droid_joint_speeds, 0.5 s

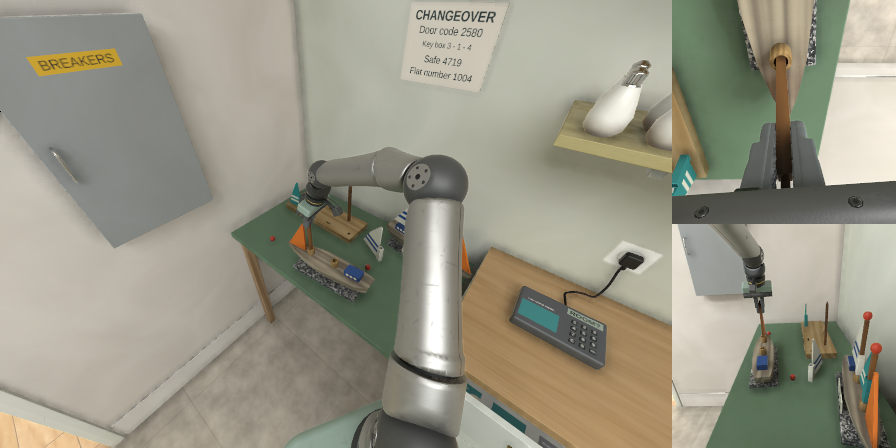R joints 34 48 48 87 -32 46 -19, 675 0 1028, 25 18 -95, -61 79 0, 10. Torso joints 589. Head -19 41. Camera 12 123 1608, 71 -24 -66, -32 -95 0

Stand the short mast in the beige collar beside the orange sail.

[-0.01, 0.02, -0.02, 0.02, -0.02, -0.04, 0.00, 1.00, 0.000, 0.00, 0.00]
